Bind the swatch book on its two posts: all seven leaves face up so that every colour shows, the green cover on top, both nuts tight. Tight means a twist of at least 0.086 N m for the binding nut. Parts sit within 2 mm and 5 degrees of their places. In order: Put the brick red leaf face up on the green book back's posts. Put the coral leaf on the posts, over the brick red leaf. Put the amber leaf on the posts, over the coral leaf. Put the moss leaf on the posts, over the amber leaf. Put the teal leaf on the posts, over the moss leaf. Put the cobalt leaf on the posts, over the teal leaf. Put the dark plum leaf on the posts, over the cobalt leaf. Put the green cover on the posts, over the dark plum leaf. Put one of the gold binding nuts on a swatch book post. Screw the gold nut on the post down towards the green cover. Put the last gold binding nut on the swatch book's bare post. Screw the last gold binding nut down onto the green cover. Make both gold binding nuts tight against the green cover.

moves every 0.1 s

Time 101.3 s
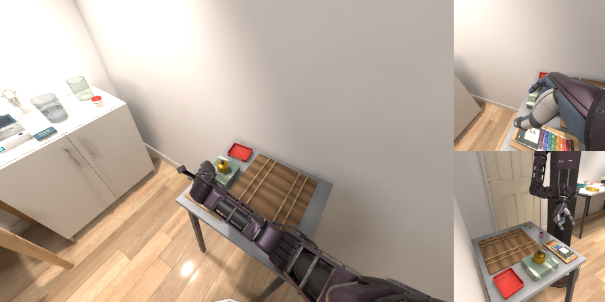C546 R470641362444572540557499582038t513505604i513574606m505537563r492534555l482533549e535619284 E490547

B502505494
B504513486
R498500500500500499500 B507521477
B509528469
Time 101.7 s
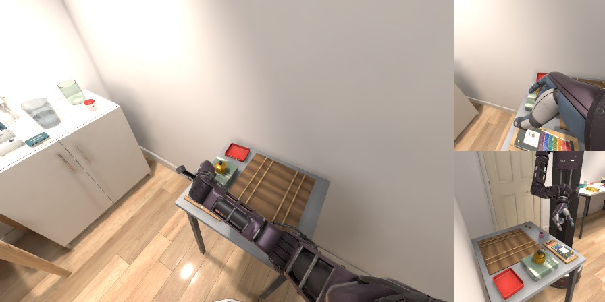C546 R469641362444573540557499582038t513505604i513574606m505537563r492534555l482533549e534619284 E490547

B512534461
B514540454
B516547446
B518551441
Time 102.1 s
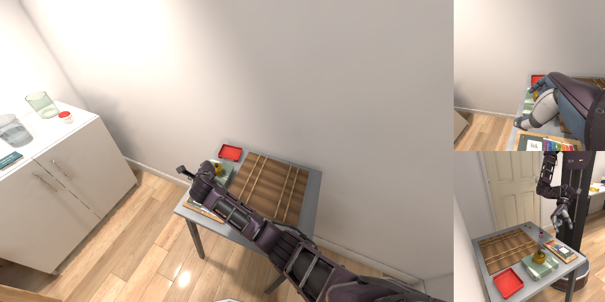C546 R470641362444573540557499582038t513505604i513574606m505537563r492534555l482533550e535619285 E490547

B520556436
B522560432
B523563428
R499500500 B524565425
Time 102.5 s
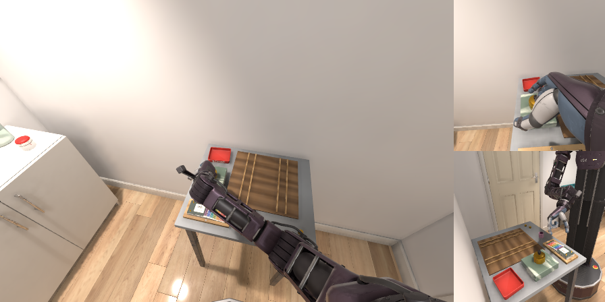C546 R470641362444573540557499582038t513505604i513574606m505537563r492534555l482533549e536619285 E490547

B525566423
B526567422
B525566424
B525566425
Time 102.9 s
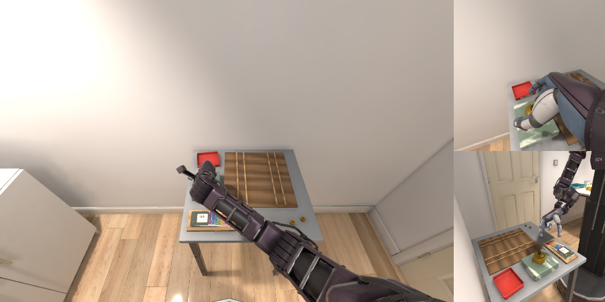C546 R470641362444573540557499582038t513505604i513574606m505537563r492534555l482533549e537619285 E490547

B524564426
B523561430
B521558433
B519553439
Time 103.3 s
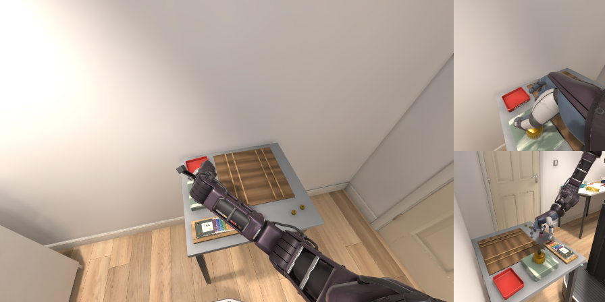C546 R471641362444573540557499582038t513505604i513574606m505537563r492534555l482533549e537619284 E490547

B517548445
B515544450
B513537458
B510530465
